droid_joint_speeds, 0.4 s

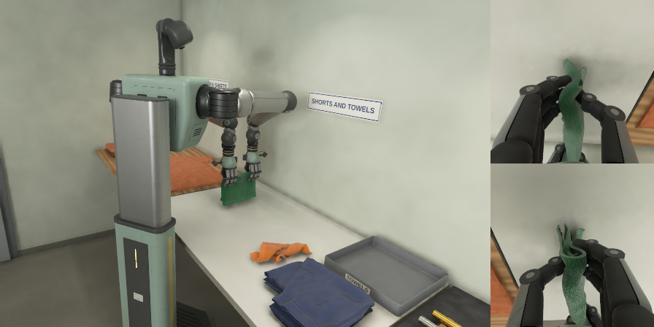R joints 92 31 -117 92 -64 0 -87, 539 -193 137, 0 -1 -100, -54 -84 1, 9, tips 0 -11 143, 23 10 146, 0 15 147, -23 10 145. L joints 82 -8 -105 87 -75 -8 62, 401 -114 135, 1 0 -100, 54 84 1, 9, tips 0 12 143, 23 -10 145, 0 -15 147, -23 -10 145. Torso joints 864. Base. Camera -1009 -755 722, 89 35 -30, 37 -93 5

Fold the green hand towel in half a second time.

[0.01, 0.01, 0.05, -0.05, -0.05, 0.02, 0.18, 1.00, 0.000, 0.000, 0.000, 0.000, 0.000, 0.000, 0.000, 0.000, 0.000, 0.000, 0.000, 0.000, 0.07, 0.07, -0.01, 0.00, 0.02, 0.08, -0.32, 1.00, 0.000, 0.000, 0.000, 0.000, 0.000, 0.000, 0.000, 0.000, 0.000, 0.000, 0.000, 0.000, 0.000, 0.000, 0.000, 0.000]
